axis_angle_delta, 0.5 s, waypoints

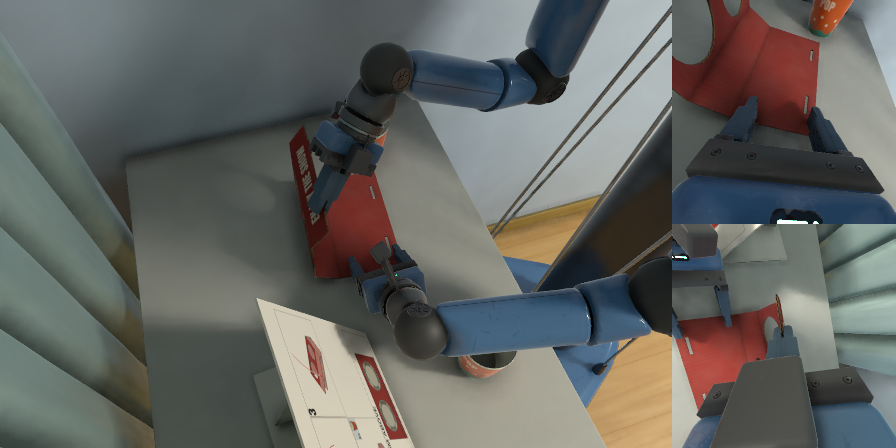R 506 -110 159, 58 36 -73, 80 -8 59, 2. L 423 -57 22, -5 -83 -56, -100 3 4, 70. Base. Camera 618 333 818, -16 -51 -84, -95 31 -1

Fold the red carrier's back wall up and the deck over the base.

right position: 4.6 -0.4 -3.5; rotation: -0.10 -1.00 0.01 22.7; gripper: 0.0
left position: -0.4 0.0 -1.3; rotation: 0.49 0.87 -0.03 3.2
base: 0.0 0.0 0.0
